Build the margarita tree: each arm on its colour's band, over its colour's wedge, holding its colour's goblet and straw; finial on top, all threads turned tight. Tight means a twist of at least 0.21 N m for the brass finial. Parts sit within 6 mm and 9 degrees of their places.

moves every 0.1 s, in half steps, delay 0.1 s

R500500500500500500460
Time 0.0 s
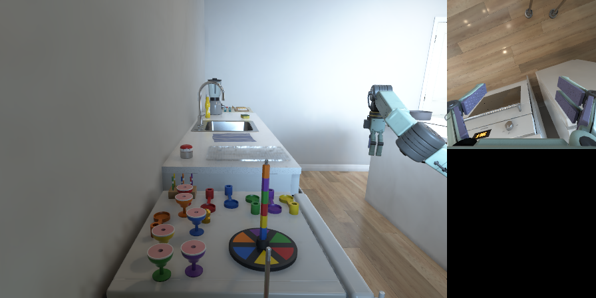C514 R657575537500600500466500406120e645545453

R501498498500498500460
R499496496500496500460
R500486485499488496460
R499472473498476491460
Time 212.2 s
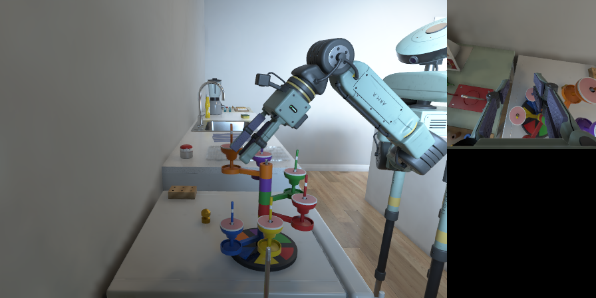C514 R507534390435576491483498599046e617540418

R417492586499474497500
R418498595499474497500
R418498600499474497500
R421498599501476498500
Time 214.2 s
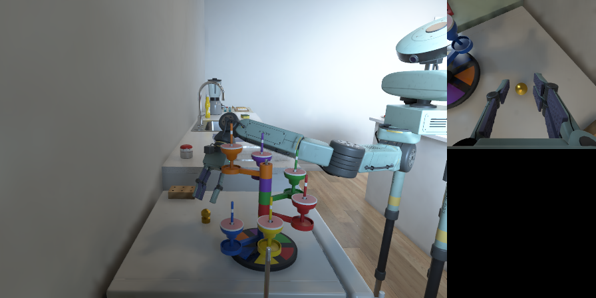C514 R485588450469582451416500554046e584555441

R500500500
hold
hold
R500500500
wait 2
R500508500
R500518500
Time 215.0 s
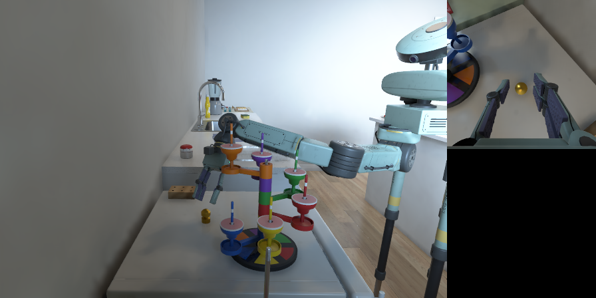C514 R485589450469582452416500554046e584555441

R500536500
R502550501
R502554501
R500550500
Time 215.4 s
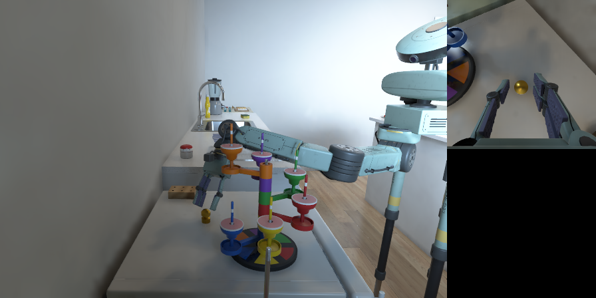C514 R485597451469582452416500554046e584560440

R500532500
R500516500
R500504500
hold
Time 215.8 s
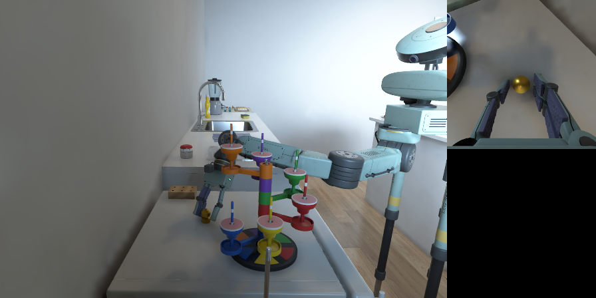C514 R485603450469582452416500554046e584562439

R500500500500502500474
hold
hold
hold
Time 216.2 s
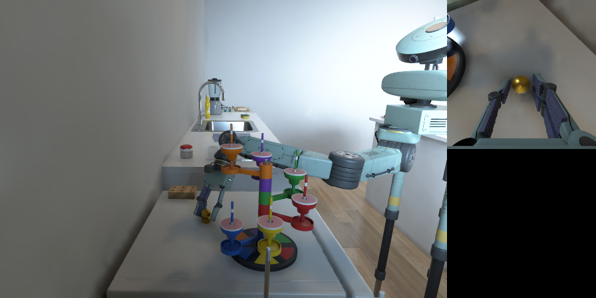C514 R485603451468582452416500555039e584562439

hold
hold
hold
hold
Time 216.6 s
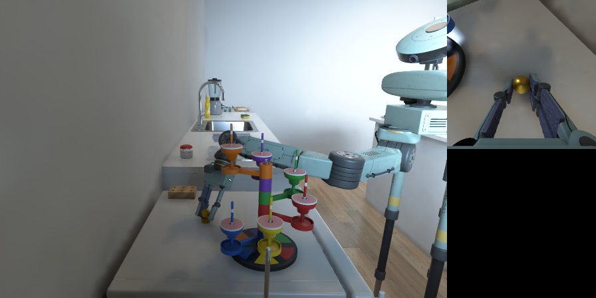C514 R485603451468582452416500555028e584562439

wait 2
R501498498
R501492498
R500472500
R502450501
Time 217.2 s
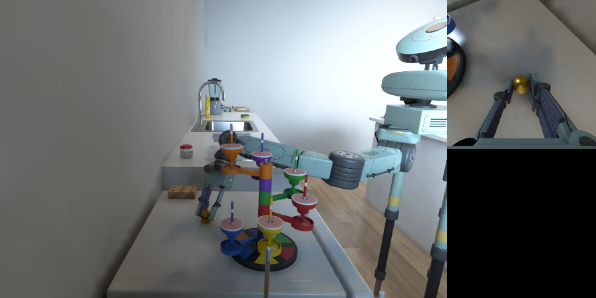C514 R485602450469582452416500555028e584561439

R510426502500498500500
R518408498
R529390498500496500500
R537384497
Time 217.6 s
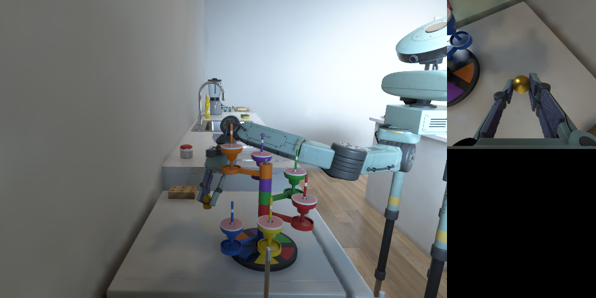C514 R488585450469582452416500554028e586551439

R544380497500496500500e527422497
R545380493501494498500e526420503
R545376493501494498500
R546380496500494500500
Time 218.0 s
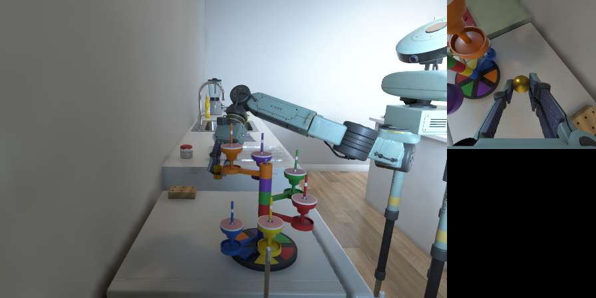C514 R497559449471582451414500551028e591536439

R547390490498494499500
R549398478498492499500
R551428455500490500500
R551462431500486500500
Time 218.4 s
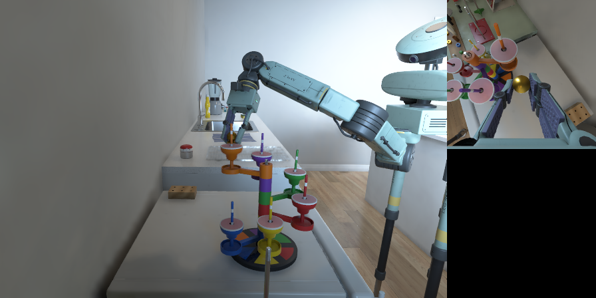C514 R507536446473582449412500547028e598525439

R554488405500484500500
R553506396500484500500
R552516395500486500500
R544518410499488497500e541520460
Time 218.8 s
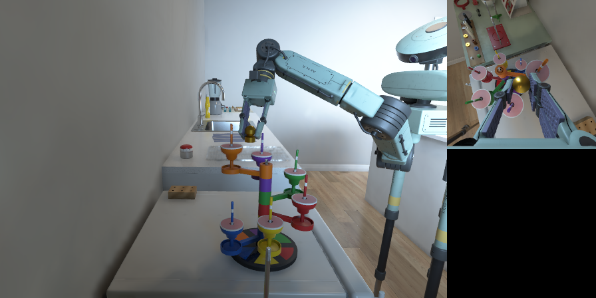C514 R519534426479582447407499537028e609526429

R530520436499492497500
R517520466500494500500
R507512486
R501506496
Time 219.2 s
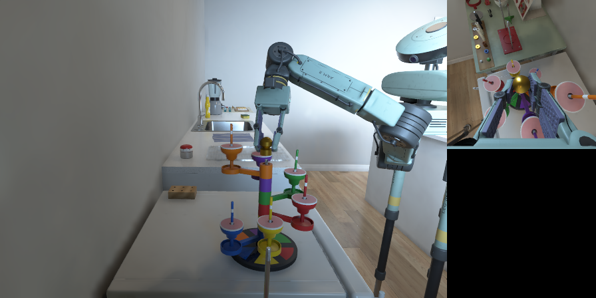C514 R525538414482582446405500531028e613529424

hold
hold
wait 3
R500500500
R501502503
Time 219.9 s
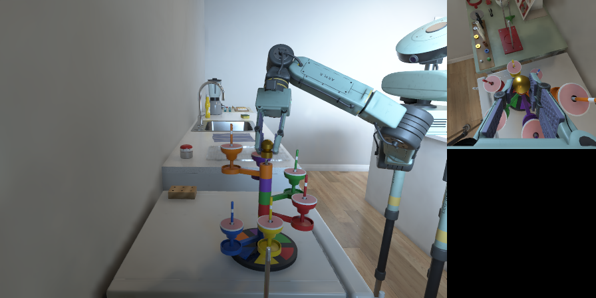C514 R525539414482582446405500531028e613529424

R501506503
R501508503
R500512500
R500512500
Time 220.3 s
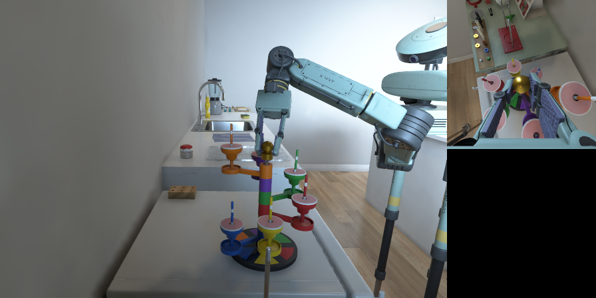C514 R525541414482582446405500531028e614530424

R500510500
R500506500500502500500
R500502500500512500500
R502500501500522500500
